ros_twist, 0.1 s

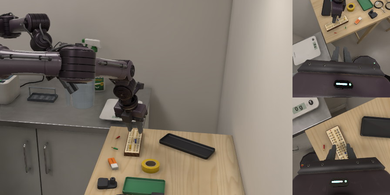R 611 -217 941, 33 17 -93, 55 -84 4, 33. L 438 -43 1072, 37 -49 -79, -89 -42 -15, 14. Camera -79 -1338 1638, 50 77 -40, 84 -54 3

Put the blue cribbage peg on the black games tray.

right_twist: {linear: {x: -0.044, y: -0.074, z: 0.003}, angular: {x: 0.32, y: -0.37, z: -0.36}}
right_gripper: {position: 0.014}
left_twist: {linear: {x: -0.001, y: -0.004, z: 0.000}, angular: {x: 0.00, y: 0.00, z: 0.00}}
left_gripper: {position: 0.014}
